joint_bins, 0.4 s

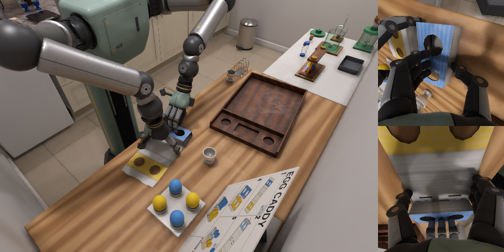R joints -55 138 38 119 -46 16 -25, 456 -217 898, -4 17 -99, -99 -10 2, 122, tips 0 -71 145, 23 69 146, 0 69 147, -23 69 147. L joints 101 15 -108 108 -44 1 98, 452 -121 920, 4 -47 -88, -7 88 -47, 39, tips 0 29 145, 23 -29 147, 0 -28 146, -23 -28 147. Torso joints 708. Base. Camera 845 -617 1579, -38 58 -72, 83 55 0

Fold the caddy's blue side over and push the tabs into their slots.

128 128 128 128 128 128 128 215 128 128 128 128 128 128 128 128 128 128 128 128 128 130 128 130 128 128 128 77 128 129 128 128 128 128 128 128 128 128 128 128 128 128 128 128
